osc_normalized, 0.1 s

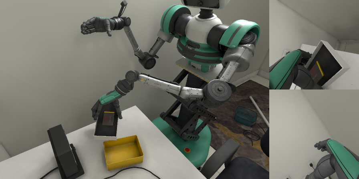R 582 -161 427, 59 79 -16, 80 -53 28, 96, tips 15 -12 123, 21 106 124, 4 106 125, -13 107 122, -28 104 102. L 657 46 108, 21 25 -95, -83 56 -4, 96, tips 15 12 123, 21 -104 125, 4 -96 125, -13 -96 122, -27 -91 108. Camera 862 578 667, -44 -67 -59, -84 54 1

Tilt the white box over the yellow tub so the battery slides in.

[0.000, 0.000, 0.000, 0.000, 0.000, 0.000, -1.00, 0.000, 0.000, 0.000, 0.000, 0.000, 0.000, 0.000, 0.000, 0.000, 0.000, 0.000, 0.000, 0.000, 0.000, 0.000, 0.026, 0.008, 0.002, -0.020, 0.007, 0.110, -0.71, 0.000, 0.000, 0.000, 0.000, 0.000, 0.000, 0.000, 0.000, 0.000, 0.000, 0.000, 0.000, 0.000, 0.000, 0.000]
